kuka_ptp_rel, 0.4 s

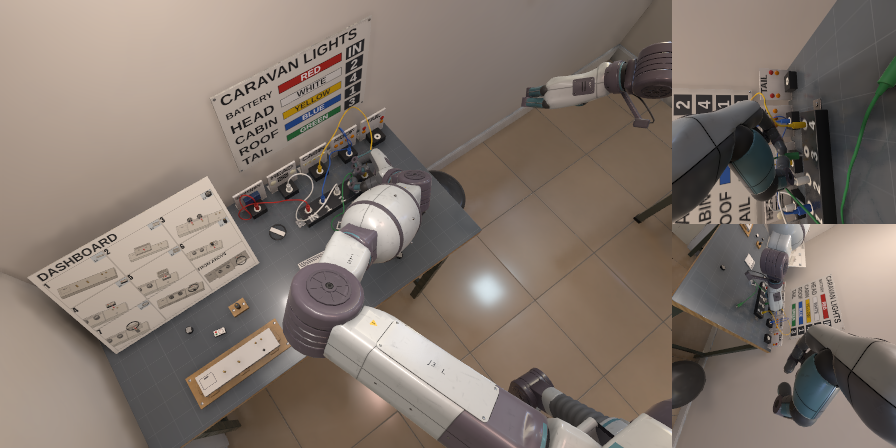R joints 112 78 -90 121 72 -43 -26, 688 -334 1089, 52 -24 -82, 42 91 0, 8, tips 24 38 133, 26 79 135, 9 55 93. L joints 109 27 -118 95 17 -66 47, 854 105 873, 48 60 -64, -79 62 -1, 0, tips 25 -42 134, 28 -67 137, 9 -56 79. Torso joints 482. Base. Camera 366 461 1911, 34 -22 -92, -53 -85 0

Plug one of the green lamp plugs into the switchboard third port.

L: PTP_REL {A1 -0.88, A2 -0.12, A3 0.40, A4 -0.60, A5 -2.45, A6 0.16, A7 1.78}
L: SET_thumb({thumb_x 0.1, thumb_y -5.4, thumb_z -2.4})
L: SET_index({index_x 0.8, index_y 5.2, index_z -2.8})
L: SET_middle({middle_x 0.0, middle_y 0.0, middle_z 1.1})
